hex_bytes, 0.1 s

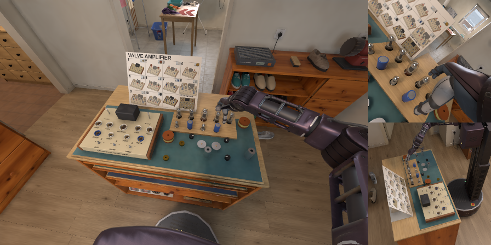R 171 470 425, -1 100 -1, -8 1 100, 76, tips 13 -5 104, 20 83 105, 5 84 105, -9 34 56, -18 33 50. Base. Head 16 51. Camera 615, 0 78 63, 100 0 0

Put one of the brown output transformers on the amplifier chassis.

6F78538557F67FB8E710F800800800800800800800800800800800800800800800800800800800800
